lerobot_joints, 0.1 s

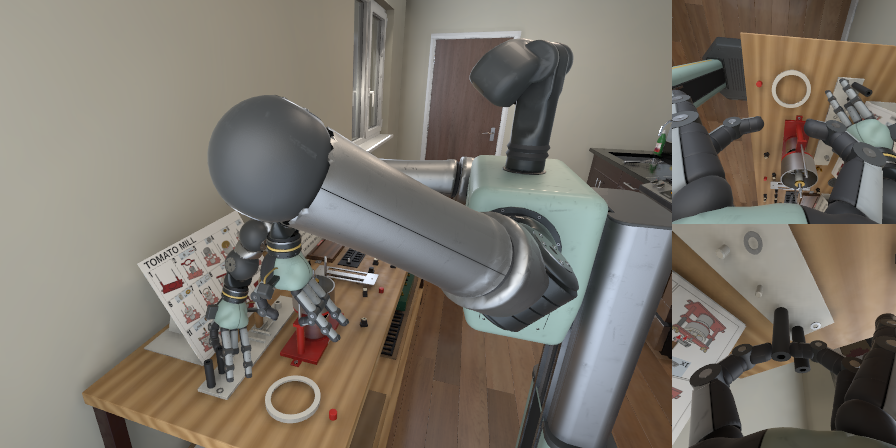R joints 95 -7 -122 58 -44 16 15, 649 126 63, 17 29 -94, -87 49 0, 14, tips 0 -20 128, 23 98 133, 0 12 129, -23 98 133. L joints 130 41 -116 126 -74 25 -8, 429 186 254, -1 0 -100, 100 0 -1, 42, tips 0 31 129, 23 -100 131, 0 -29 131, -23 -101 130. Torso joints 810. Base. Camera 154 705 676, 31 -88 -36, -94 -33 1
{"right_j1.pos": 94.7, "right_j2.pos": -6.8, "right_j3.pos": -121.7, "right_j4.pos": 58.4, "right_j5.pos": -43.5, "right_j6.pos": 16.0, "right_j7.pos": 14.6, "right_grip.pos": 11, "right_thumb_x.pos": 0.0, "right_thumb_y.pos": -19.9, "right_thumb_z.pos": 128.0, "right_index_x.pos": 23.0, "right_index_y.pos": 97.5, "right_index_z.pos": 133.3, "right_middle_x.pos": 0.0, "right_middle_y.pos": 12.2, "right_middle_z.pos": 129.1, "right_ring_x.pos": -23.0, "right_ring_y.pos": 97.5, "right_ring_z.pos": 133.3, "left_j1.pos": 130.2, "left_j2.pos": 40.5, "left_j3.pos": -115.7, "left_j4.pos": 126.1, "left_j5.pos": -73.7, "left_j6.pos": 25.2, "left_j7.pos": -7.6, "left_grip.pos": 33, "left_thumb_x.pos": 0.0, "left_thumb_y.pos": 30.5, "left_thumb_z.pos": 129.1, "left_index_x.pos": 23.0, "left_index_y.pos": -100.4, "left_index_z.pos": 131.2, "left_middle_x.pos": 0.0, "left_middle_y.pos": -28.8, "left_middle_z.pos": 130.5, "left_ring_x.pos": -23.0, "left_ring_y.pos": -101.4, "left_ring_z.pos": 130.4, "t1.pos": 810.1, "forward.pos": 0.0, "left.pos": 0.0, "turn_left.pos": 0.0}

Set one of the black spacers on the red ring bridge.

{"right_j1.pos": 95.0, "right_j2.pos": -6.6, "right_j3.pos": -121.5, "right_j4.pos": 58.8, "right_j5.pos": -43.7, "right_j6.pos": 15.9, "right_j7.pos": 14.7, "right_grip.pos": 0, "right_thumb_x.pos": 0.0, "right_thumb_y.pos": -13.1, "right_thumb_z.pos": 125.2, "right_index_x.pos": 23.0, "right_index_y.pos": 91.0, "right_index_z.pos": 138.3, "right_middle_x.pos": 0.0, "right_middle_y.pos": 4.2, "right_middle_z.pos": 126.1, "right_ring_x.pos": -23.0, "right_ring_y.pos": 91.0, "right_ring_z.pos": 138.3, "left_j1.pos": 130.2, "left_j2.pos": 40.5, "left_j3.pos": -115.7, "left_j4.pos": 126.1, "left_j5.pos": -73.7, "left_j6.pos": 25.2, "left_j7.pos": -7.6, "left_grip.pos": 33, "left_thumb_x.pos": 0.0, "left_thumb_y.pos": 30.3, "left_thumb_z.pos": 129.0, "left_index_x.pos": 23.0, "left_index_y.pos": -103.6, "left_index_z.pos": 128.0, "left_middle_x.pos": 0.0, "left_middle_y.pos": -28.6, "left_middle_z.pos": 130.1, "left_ring_x.pos": -23.0, "left_ring_y.pos": -102.3, "left_ring_z.pos": 129.8, "t1.pos": 810.1, "forward.pos": 0.0, "left.pos": 0.1, "turn_left.pos": 0.0}
